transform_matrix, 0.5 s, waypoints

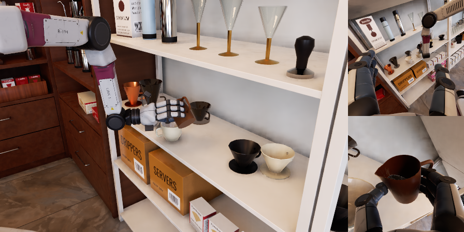R 520 -578 135, 25 -97 1, -69 -16 71, 59, tips 0 -43 145, 23 33 147, 0 34 147, -23 36 146. L 460 119 404, 30 -95 -8, -88 -24 -41, 126, tips 0 76 145, 23 -74 147, 0 -74 147, -23 -74 147. Camera -433 -729 535, 91 17 -39, 17 -99 -2
right matrix: 0.684 -0.686 0.248 0.520 0.186 -0.165 -0.969 -0.578 0.706 0.708 0.015 0.135; gripper: 0.059; thumb: 0.000 -0.043 0.145; index: 0.023 0.033 0.147; middle: 0.000 0.034 0.147; ring: -0.023 0.036 0.146
left matrix: -0.373 -0.878 0.301 0.460 -0.192 -0.244 -0.951 0.119 0.908 -0.413 -0.078 0.404; gripper: 0.126; thumb: 0.000 0.076 0.145; index: 0.023 -0.074 0.147; middle: 0.000 -0.074 0.147; ring: -0.023 -0.074 0.147

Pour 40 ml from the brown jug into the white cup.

right matrix: 0.751 -0.609 0.253 0.521 0.252 -0.090 -0.964 -0.577 0.610 0.788 0.086 0.143; gripper: 0.045; thumb: 0.000 -0.017 0.140; index: 0.023 0.020 0.144; middle: 0.000 0.020 0.144; ring: -0.023 0.023 0.144
